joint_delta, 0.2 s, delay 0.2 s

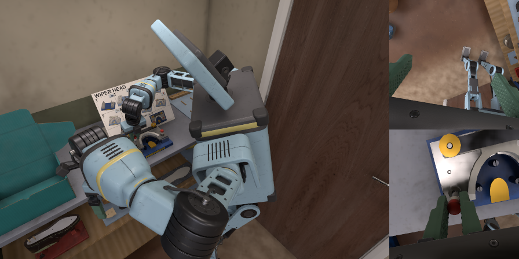R joints 102 32 -88 110 77 -97 127, 451 -134 984, 12 -14 -98, -76 -66 0, 17. L joints -5 123 38 114 123 -88 41, 384 340 1185, 0 0 -100, 0 -100 0, 110. Torso joints 473. Base. Camera 136 720 1770, 1 -77 -64, -100 -4 3

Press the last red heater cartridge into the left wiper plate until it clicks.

R491498492496486506495483 B500500500
